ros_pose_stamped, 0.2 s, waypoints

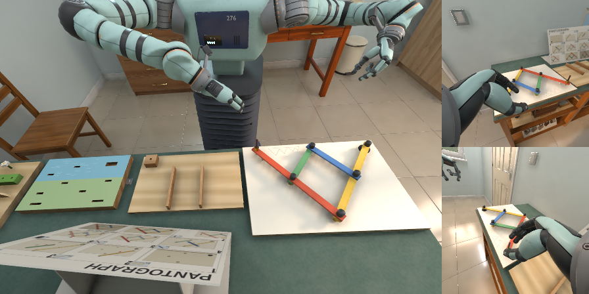R 400 81 1006, -40 39 -83, 68 73 2, 21, tips 13 22 105, 20 56 105, 6 56 105. L 248 449 1030, 16 -62 -77, -97 -25 0, 16, tips 13 -20 105, 13 -60 106, 5 -37 62. Base. Camera 887 139 1380, -64 -15 -75, -16 99 -7
right_pose: {position: {x: 0.3997, y: 0.0812, z: 1.0057}, orientation: {x: -0.348, y: -0.892, z: -0.112, w: 0.266}}
right_gripper: {position: 0.0212}
right_thumb: {thumb_x: 0.0127, thumb_y: 0.0223, thumb_z: 0.1047}
right_index: {index_x: 0.0200, index_y: 0.0562, index_z: 0.1051}
right_middle: {middle_x: 0.0058, middle_y: 0.0559, middle_z: 0.1049}
left_pose: {position: {x: 0.2478, y: 0.4491, z: 1.0300}, orientation: {x: 0.741, y: -0.577, z: 0.271, w: 0.208}}
left_gripper: {position: 0.0156}
left_thumb: {thumb_x: 0.0126, thumb_y: -0.0199, thumb_z: 0.1046}
left_index: {index_x: 0.0127, index_y: -0.0595, index_z: 0.1056}
left_middle: {middle_x: 0.0055, middle_y: -0.0366, middle_z: 0.0622}
base: {forward: 0.0000, left: 0.0000, turn_left: 0.000}

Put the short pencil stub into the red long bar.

right_pose: {position: {x: 0.3975, y: 0.0785, z: 1.0081}, orientation: {x: -0.353, y: -0.885, z: -0.110, w: 0.282}}
right_thumb: {thumb_x: 0.0127, thumb_y: 0.0217, thumb_z: 0.1047}
right_index: {index_x: 0.0199, index_y: 0.0556, index_z: 0.1056}
right_middle: {middle_x: 0.0058, middle_y: 0.0560, middle_z: 0.1049}
left_pose: {position: {x: 0.2480, y: 0.4494, z: 1.0299}, orientation: {x: 0.742, y: -0.577, z: 0.271, w: 0.208}}
left_gripper: {position: 0.0158}
left_thumb: {thumb_x: 0.0130, thumb_y: -0.0197, thumb_z: 0.1046}
left_index: {index_x: 0.0123, index_y: -0.0597, index_z: 0.1051}
left_middle: {middle_x: 0.0056, middle_y: -0.0367, middle_z: 0.0619}
